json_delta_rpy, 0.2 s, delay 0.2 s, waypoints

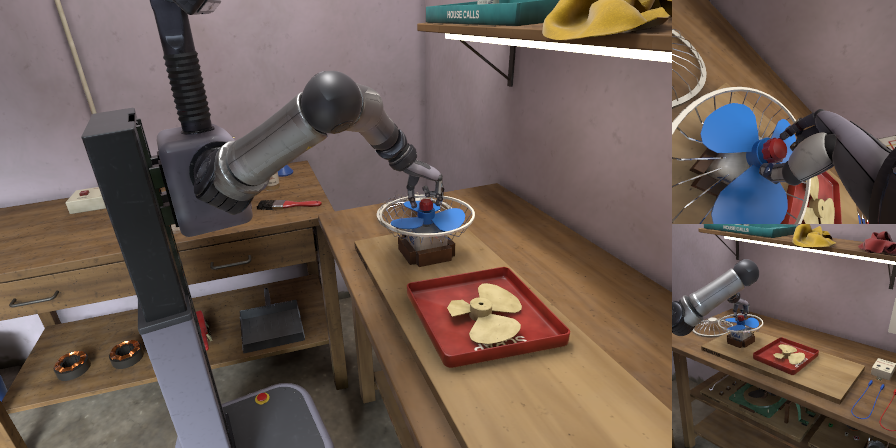R 503 -164 159, 0 0 -100, 94 -35 0, 27, tips 13 12 104, 12 66 105, 5 36 62, -8 34 55. Camera -14 -981 588, 30 85 -44, 92 -38 -9

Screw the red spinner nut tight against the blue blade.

{"arm": {"position": {"x": 0.6, "y": 0.4, "z": 0.3}, "rotation": {"roll": 0.0, "pitch": -0.5, "yaw": 28.2}, "grip": 0.34, "thumb": {"thumb_x": 0.1, "thumb_y": -0.4, "thumb_z": 0.0}, "index": {"index_x": 0.0, "index_y": -0.1, "index_z": 0.0}, "middle": {"middle_x": 0.0, "middle_y": 0.5, "middle_z": -0.4}, "ring": {"ring_x": 0.0, "ring_y": 0.0, "ring_z": -0.1}}}
